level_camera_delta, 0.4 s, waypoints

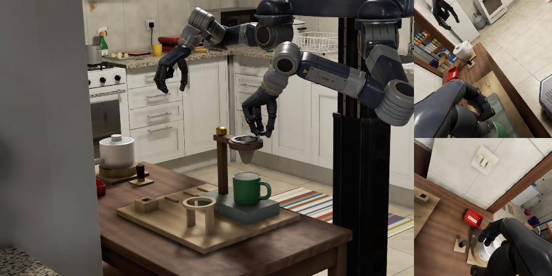R -120 366 2193, 0 100 0, -91 0 -41, 42, tips 15 18 124, 24 75 125, 6 76 125, -10 40 66, -22 39 59. L 141 437 1841, 4 100 -2, 64 -4 -76, 15, tips 15 -31 124, 24 -61 125, 6 -62 125, -10 -43 56, -22 -42 51. Base. Camera 1525, -1 24 97, 100 3 0

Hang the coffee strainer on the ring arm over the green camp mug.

R500500500500500500499t499500500i500501500m500500500r500500500l500500500 L510464498500500500512t500506500i500494500m500494500r500502505l501502506 B500500500
